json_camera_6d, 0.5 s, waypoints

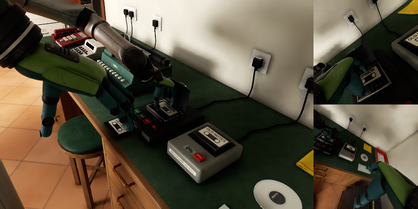R -107 27 362, -2 84 54, 95 -16 28, 96, tips 15 -12 123, 21 106 124, 4 106 125, -13 107 122, -28 104 102. L 32 5 869, 3 87 50, -82 30 -48, 29, tips 15 -17 124, 15 -77 126, 7 -45 63, -10 -42 56, -22 -42 51. Camera 548, 2 -84 -54
{"right": {"position": [-0.107, 0.027, 0.362], "rotation": [-0.326, -0.521, 0.789, 0.945, -0.162, 0.283], "gripper": 0.096, "thumb": [0.015, -0.012, 0.123], "index": [0.021, 0.106, 0.124], "middle": [0.004, 0.106, 0.125], "ring": [-0.013, 0.107, 0.122], "little": [-0.028, 0.104, 0.102]}, "left": {"position": [0.032, 0.005, 0.869], "rotation": [0.570, 0.397, -0.719, -0.821, 0.304, -0.483], "gripper": 0.029, "thumb": [0.015, -0.017, 0.124], "index": [0.015, -0.077, 0.126], "middle": [0.007, -0.045, 0.063], "ring": [-0.010, -0.042, 0.056], "little": [-0.022, -0.042, 0.051]}}

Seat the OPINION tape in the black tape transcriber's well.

{"right": {"position": [-0.107, 0.027, 0.362], "rotation": [-0.326, -0.521, 0.789, 0.945, -0.162, 0.283], "gripper": 0.096, "thumb": [0.015, -0.012, 0.123], "index": [0.021, 0.106, 0.124], "middle": [0.004, 0.106, 0.125], "ring": [-0.013, 0.107, 0.122], "little": [-0.028, 0.104, 0.102]}, "left": {"position": [0.032, 0.010, 0.872], "rotation": [0.570, 0.396, -0.720, -0.821, 0.304, -0.483], "gripper": 0.014, "thumb": [0.016, -0.023, 0.124], "index": [0.016, -0.070, 0.125], "middle": [0.007, -0.044, 0.067], "ring": [-0.010, -0.042, 0.059], "little": [-0.021, -0.041, 0.053]}}
